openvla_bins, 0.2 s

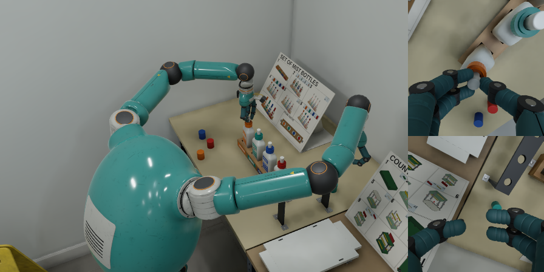R 498 89 1490, 9 77 63, -78 -34 53, 22, tips 0 -20 129, 12 19 131, -12 19 130. L 188 -78 1846, 12 73 68, -47 64 -61, 4, tips 0 12 144, 12 -11 145, -12 -9 145. Base. Camera 2078, -8 -77 -63

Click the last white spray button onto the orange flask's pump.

128 128 128 128 128 128 45 128 128 128 128 128 128 128 128 128 128 123 124 128 128 128 0 128 128 128 128 128 128 128 128 128 128 128 128
